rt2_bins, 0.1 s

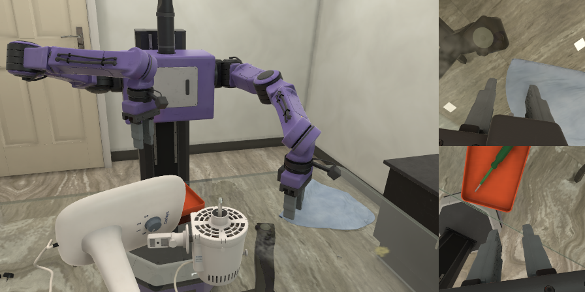R 452 -130 923, 0 0 -100, 66 -75 0, 29. L 679 229 792, -3 4 -100, -64 77 5, 40. Camera 1363 -193 1300, -88 27 -40, 28 96 3

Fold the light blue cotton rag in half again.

0 128 128 128 128 128 128 176 128 126 123 128 128 128 146
